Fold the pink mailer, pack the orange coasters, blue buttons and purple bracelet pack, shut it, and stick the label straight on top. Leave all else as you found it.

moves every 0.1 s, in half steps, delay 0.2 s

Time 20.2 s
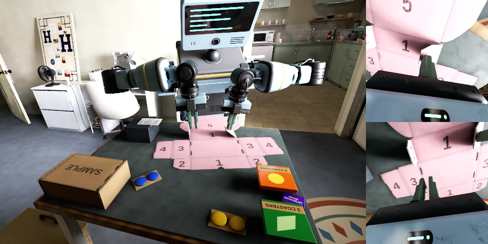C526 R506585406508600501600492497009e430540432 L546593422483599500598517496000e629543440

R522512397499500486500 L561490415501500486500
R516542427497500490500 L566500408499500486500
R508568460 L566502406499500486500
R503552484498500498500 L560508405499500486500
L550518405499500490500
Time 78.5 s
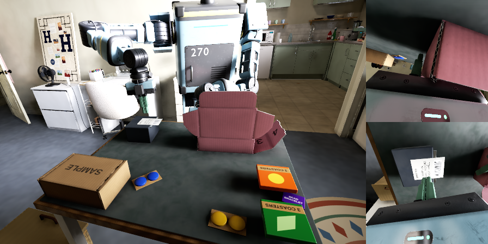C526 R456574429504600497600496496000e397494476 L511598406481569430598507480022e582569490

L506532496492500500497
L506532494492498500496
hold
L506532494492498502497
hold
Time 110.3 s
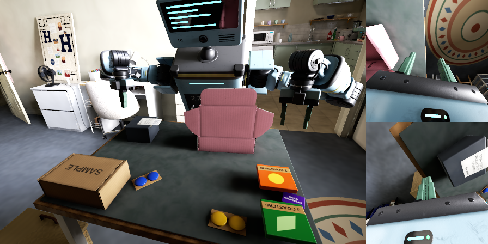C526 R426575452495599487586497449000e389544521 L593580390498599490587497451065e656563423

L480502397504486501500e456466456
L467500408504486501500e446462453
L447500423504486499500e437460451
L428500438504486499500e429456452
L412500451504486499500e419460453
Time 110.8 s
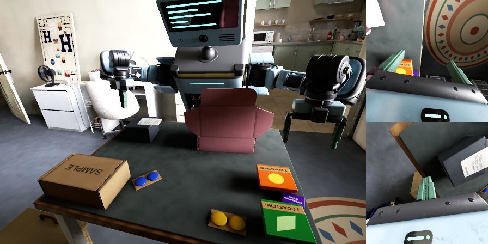C526 R426575452495599487586497449000e389543521 L589581362499600496593500462110e643555411

L403502461504486501500
L407522468503488501500
L424542475500492500500
L458532487500496500500
L486512496
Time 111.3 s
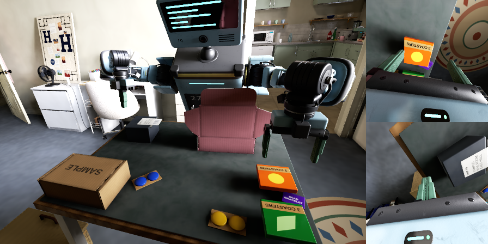C526 R426575452495599487586497449000e389544521 L566583349500600500597500475110e621548398

hold
hold
hold
hold
L500518500
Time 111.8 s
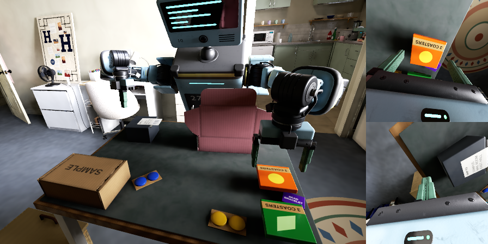C526 R426575452495599487586497449000e389544521 L560587348500600500597500476110e616550397

L500538500500502500500
L499546498
L499542498500502500500
L500530500
L500514500
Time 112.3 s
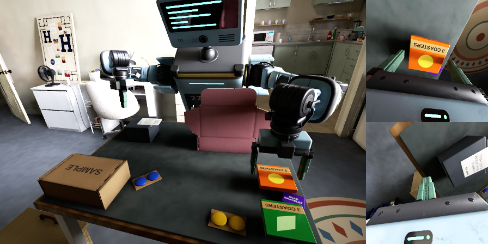C526 R426575452495599487586497449000e389544521 L560595347500600500597500475110e617553397

L500504500
hold
L500500500500500500477
hold
L500502500
hold
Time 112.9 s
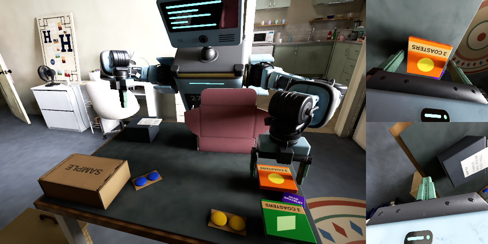C526 R426575452495599487586497449000e389544521 L560598347500600500597500475110e617555397

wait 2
L500500500500500500496
hold
L500496500
L500466500e497478499
L498440501e492464496
L498452501
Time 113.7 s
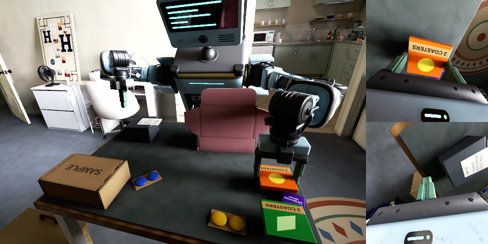C526 R426575452495599487586497449000e389544521 L560598347500600500597500475090e617555397

L500484500
hold
hold
L507464515
L522432527e524462509
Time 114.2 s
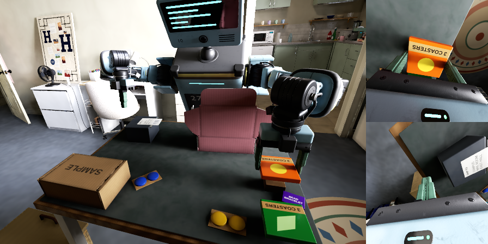C526 R426575452495599487586497449000e389544521 L560589347500600500597500475090e616550397

L559444531e558464523
L595482531500498500500e586484536
L608498533
L600498540
L579500558502498499500
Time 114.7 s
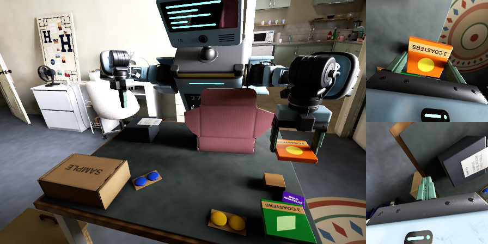C526 R426575452495599487586497449000e389544521 L575579354500600499597500476090e628544402

L559498575
L539498592
L520498605500498500500
L508498611
L498498608502498499500e537496540
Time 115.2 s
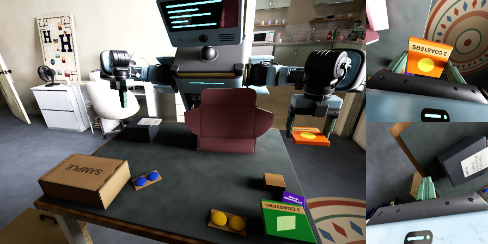C526 R426575452495599487586497449000e389543521 L592579371500600499597500477090e650547416

L477500594e516490518
L454500577
L425502555
L403502537503498501500
L389504527
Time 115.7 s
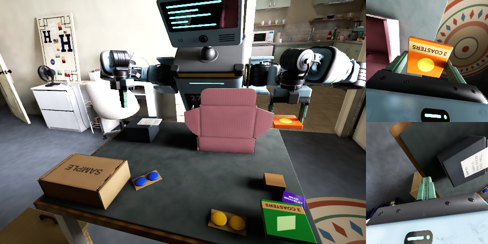C526 R426575452495599487586497449000e389544521 L586579400500600499598500478090e657546424

L383504522e403484425
L382504521e395482432
L384502520498498501500e392482441
L383504522e384484450
L391504520
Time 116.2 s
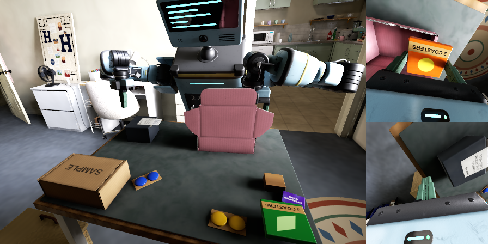C526 R426576452495599487586497449000e389543521 L556580406500600501598500479090e634542405

R500500500499500498500 L432502512
hold
hold
hold
L498528494
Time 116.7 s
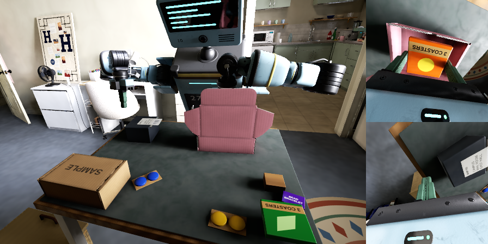C526 R426576452496599487586497449000e389544521 L538581410500600500598500480090e611540396

L496558489
R500500500 L498564488
L501556489
L500546494
L499542496
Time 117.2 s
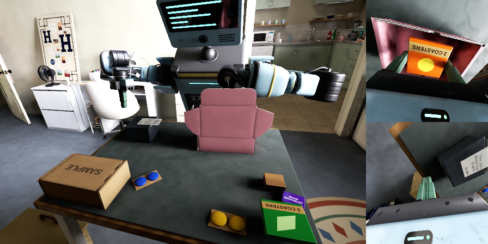C526 R426575452496599487586497449000e389544521 L537592407500600500598500480090e612546396

L499538498
L499536498500500500512e504512501
L500522500
hold
hold
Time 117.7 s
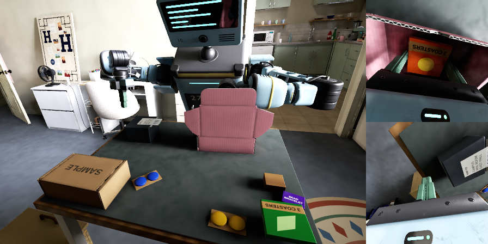C526 R426575452496599487586497449000e389544521 L537603407500600500598500480099e613552396

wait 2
L500496500
L501466502
L502432506
L503406514
L504400518
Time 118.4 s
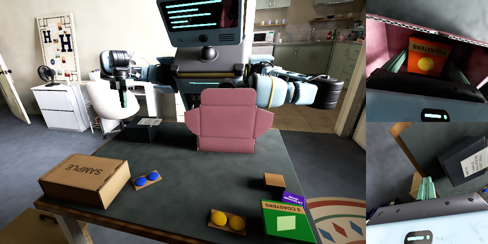C526 R426576452496599487586497449000e389544521 L537600407500600500598500480102e613550396

L502434512
L501478504
L500498500
hold
hold
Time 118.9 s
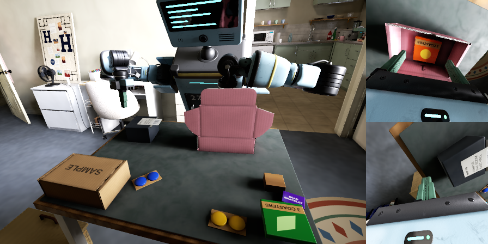C526 R426575452496599487586497449000e389544521 L538582410500600500598500480102e612541396

hold
R519502456499508503510 L549500490500504500497e556498515
R536506414499514503521 L599500481500508500493
R547506396499516503500 L619498477501508502500
R545506396497516503511 L618498479500508500497
R542508399497516503500 L614498481499510498500
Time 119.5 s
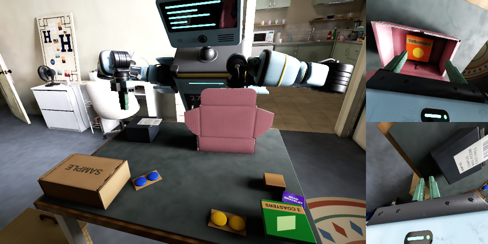C526 R430576443494599487583497444020e389539511 L548582408500600500597500477095e623541400

R542508399497516503511 L613498479502510499496
R544508399497516503500 L612498475502510499500
R544506399497516503510 L603498467499508498500e575504572
R542506399497516503500 L579498452499508498500
R542506399497516503511 L554498435500510500500
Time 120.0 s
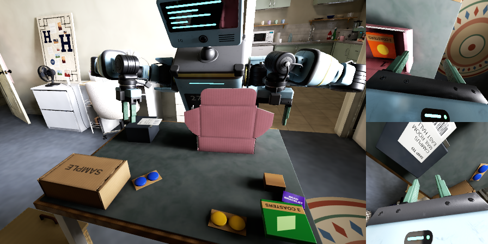C526 R442578415489598486574499432042e397531480 L580581402499600501595501468088e652546418

R542508397497516503500 L530502412500510500500
R542508397497516503510 L507502396499510498500
R542508397497516503500 L492502389499510498500
R540508398497516503510 L485502385499510498500
R541510402497516503500e595504432 L473502389498508501500e435494444
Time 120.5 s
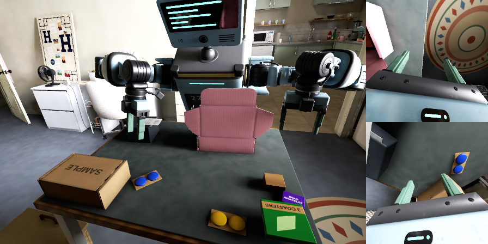C526 R453580387484598487562500422073e415530455 L593581382499600501592501460088e655547421

R539518409497514503500 L460502393498508501500e426488443
R529546429497508503500 L443500401497510499500
R516572453498504501500 L429502408497510499500
R504552475 L418502412498508501500
R500518494 L418508418498508501500
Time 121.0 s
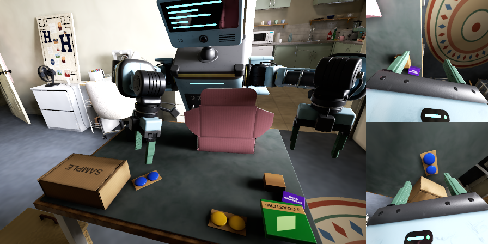C526 R464586363479597488552501415083e439534437 L585581353500600501588501452088e636546406

L432536436
L449562456497502499500
L473548475
L489518491
hold
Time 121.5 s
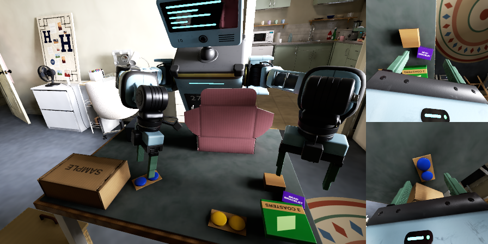C526 R465593360479597487551500414083e442538435 L568589333500600501585501447088e610547395

R500498500
hold
hold
hold
L498498501
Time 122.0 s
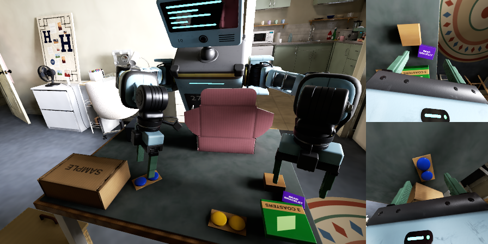C526 R465593360479597487551500414083e442537435 L566591332500600500585500447088e608548395

hold
hold
hold
R501520502501500502493
R499540504501500502485
R500548506
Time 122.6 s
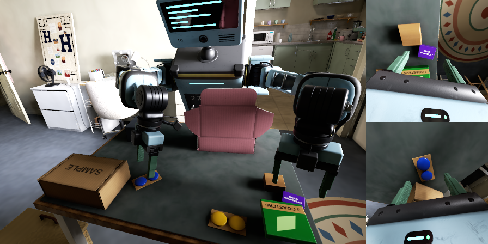C526 R465593360479597487551500414083e442537435 L566591332500600500585500447088e608548395

R499544504
R501532504
R500518500
R500506500
hold
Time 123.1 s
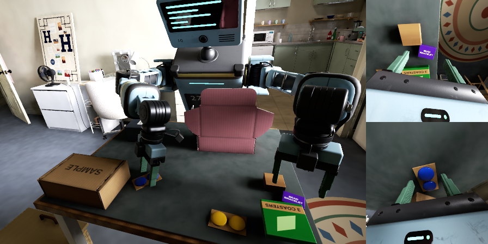C526 R465604361478597488551501414068e440543435 L566591332500600500585500447088e608548395

R500502500500500500477
hold
hold
hold
hold
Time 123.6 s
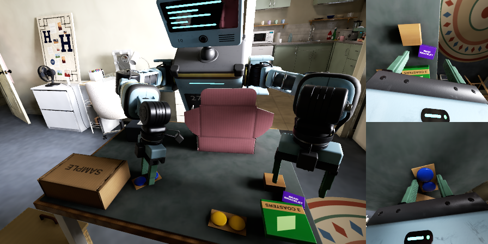C526 R465604361478597488551501414048e440543435 L566591332500600500585500447088e608548395

R500502500499500498496
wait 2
R500498500
R500484500
R500466500
R500456500
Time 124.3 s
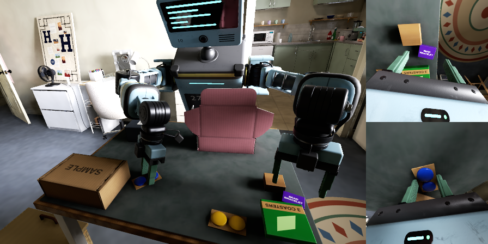C526 R465604361479597488551500414047e440543435 L566591332500600500585500447088e608548395

R500460500
R500478500
hold
R500498500
hold
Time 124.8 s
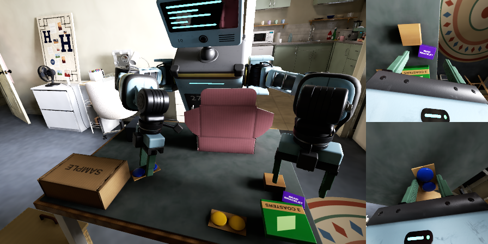C526 R465595361479597487551500414047e440539436 L566591332500600500585500447088e608548395

R503492501
R507456508500498500500
R511420521500494500500
R509426552500488500500
R505458578500482500500
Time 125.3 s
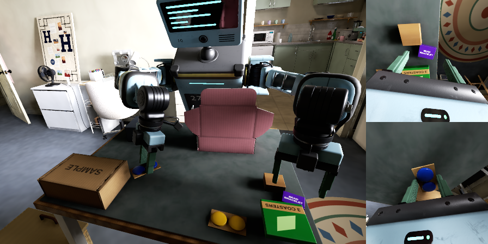C526 R466591362479597488552500415047e440537436 L566591332500600500585500447088e608548395

R503484598502476499500e426474550
R509496609503474501500 Le500492500
R520500611503474501500
R531500612502474499500
R535502611502476499500
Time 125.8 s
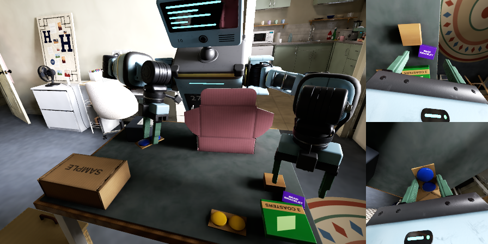C526 R468580383481597483566500425047e425527447 L566591332500600500585500447088e608548395

R538502607502476499500
R546502594502474499500e491486516 L500500500
R557502576502474499500
R575502549502476499500
R592504524502476499500
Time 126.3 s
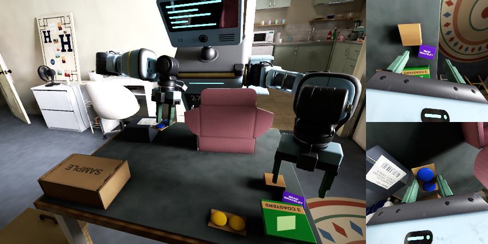C526 R476580410485597480581500441047e416525456 L566591332500600500585500447088e608547395

R606504500502476499500
R613504485500478500500e595490443
R616502480500478500500e600494447
R618502480500476500500e599500454
R618504479499476498500e599502462
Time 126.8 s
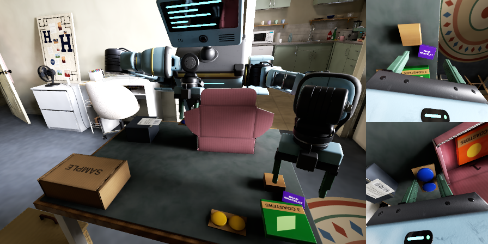C526 R503580417490597478593501463047e433522444 L566591332500600500585500447088e608547395

R607504481499478498500
R566502488499486498500
hold
hold
hold
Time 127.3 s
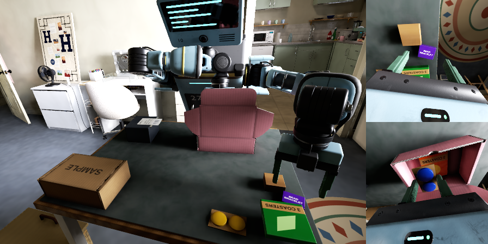C526 R531581412495597477598501482047e457523435 L566591332500600500585500447088e608547395

hold
hold
R499532490
R496562482
R497566484
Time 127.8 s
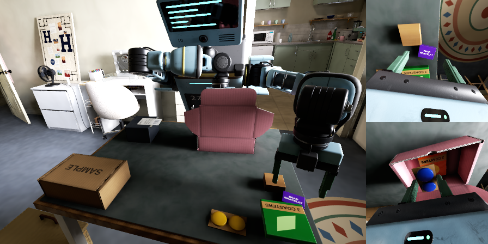C526 R530581412496597477598500482047e457523435 L566591332500600500585500447088e608547395

R499554492498500501500
R499546498
R500542500500500500513
R497526499
R499508498
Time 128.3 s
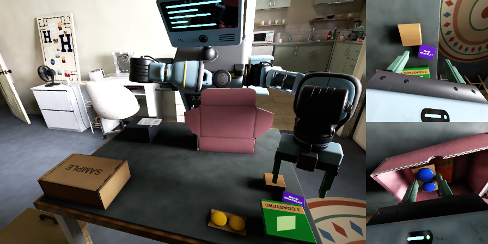C526 R530596409495597476598500482047e457531432 L566591332500600500585500447088e608547395

hold
hold
hold
R500496500
R501474502
R501444504
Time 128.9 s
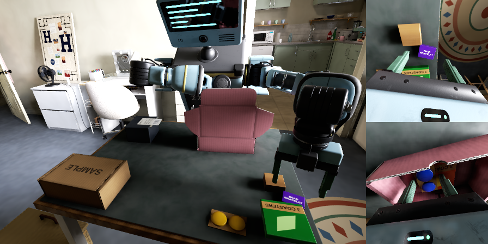C526 R530600409495597476598500482060e457533432 L566591332500600500585500447088e608547395

R502420512
R504414518e499446517
R503444514e502464512
hold
R500500500
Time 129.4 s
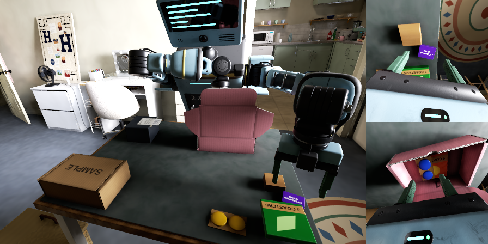C526 R530582412495597476598500482060e457524434 L566591332500600500585500447088e608547395

hold
R492500503 L500504500500500500485
R455498511504500499500 L499524496
R416494520506500498500 L496548493500500500486
R396492522508500499500 L494554496
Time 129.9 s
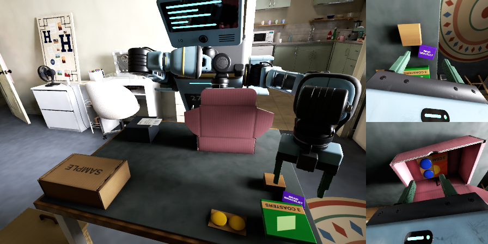C526 R529582413495597477598500482060e457523435 L566592332500600500585500447075e608548395

R394492525508500499500e398506541 L497546499
R397492526508500499500e400506548 L502532499
R396492524508500499500e403510556 L500516500498500501478
R394492525510500499500e409512562
R394492525508500499500e415512568
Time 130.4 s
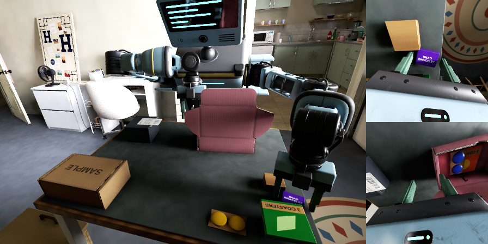C526 R504580419497598483598500482060e431525444 L565603331500600500585500447068e608553395

R396492524508500499500 L500500500
R396492524508500499500
R396492524508500499500
R394492525508502499500e443520582 L500494500
R395492527509502501500e450516584 L500466500
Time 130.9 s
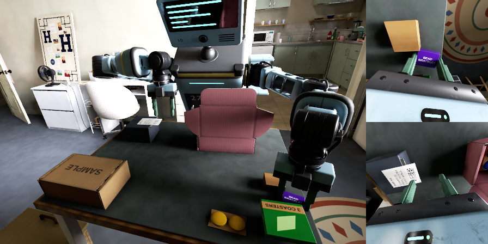C526 R473577426499600491598500482060e407530464 L565604331500600500585500447049e608554395

R396490524509500501500e459518579 L500440500
R396490524508500499500e467520577 L500454500
R403492524508500499500e473520570
R442496515e486512541
R480500504
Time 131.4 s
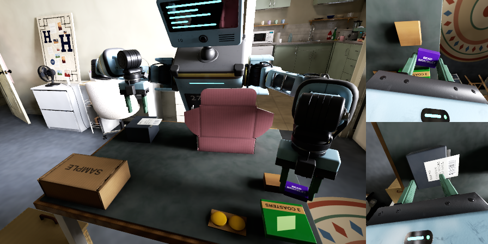C526 R444575433500600499598500482060e394535487 L565595331500600499585500447049e608550395

R499500498 L502500499
hold
L501492502
L499454511
L504418524500498500500
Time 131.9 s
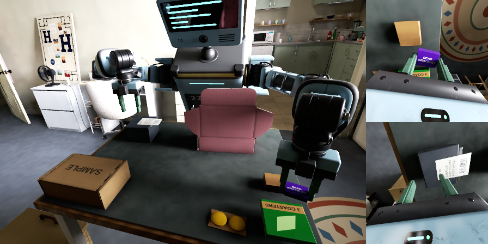C526 R439574434500600500598500482060e392537492 L565595331500600500585500447049e608550395

L527424544500494500500e551468514
L555456557502492499500e585482526
L576482569502492499500
L583496578502492499500
L579500583501490502500
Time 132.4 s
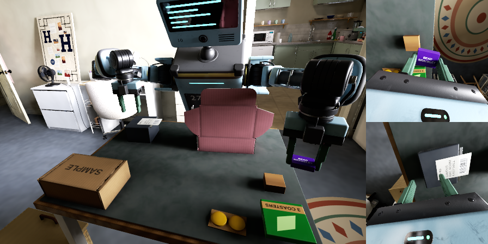C526 R439575434500600500598500482060e392537492 L573580342500600500587500451049e618544398

L567502592501490502500
L552502599502490499500e583504559
L536500606502490499500
L521500613502490499500
L512500616503490501500
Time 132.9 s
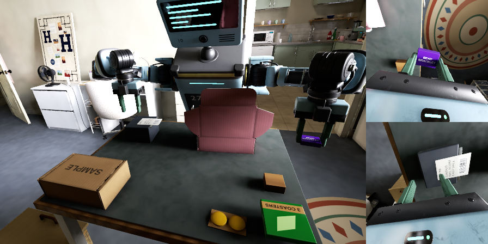C526 R439574434500600500598500482060e392537492 L590579364500600499591500458049e645546412

L499500610503490501500
L485502600502490499500
L460504581502492499500
L434504562503492501500e475486470
L408504541503492501500
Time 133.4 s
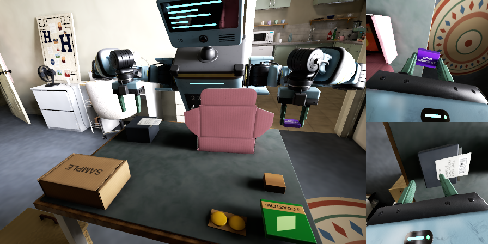C526 R439574434500600500598500482060e392537492 L591579395500600499595499468049e658547425

L389504529503492501500
L383504522503492501500
L383504522500492500500
L383504522500492500500e389480438
L391504520501492502500
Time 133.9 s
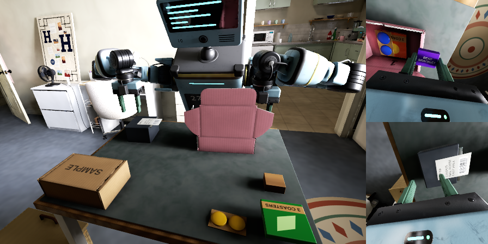C526 R439574434500600500598500482060e392537492 L564580405500600500597500475049e641544409

L432504512501494502500
L479502505
hold
hold
hold
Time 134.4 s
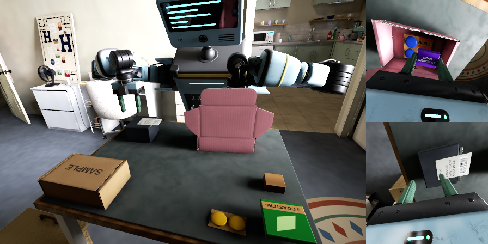C526 R439575434500600500598500482060e392537492 L545581408500600500598500480049e620541399

hold
L499532490
L496564482
L497566484
L499554492
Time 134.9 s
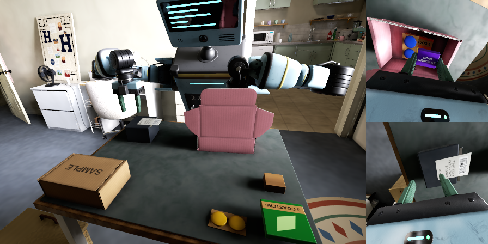C526 R439574434500600500598500482060e392537492 L545586407500600500598500480049e620542399

L499548498
L499544498498500501513
L499526498
L500508500500500500500
hold
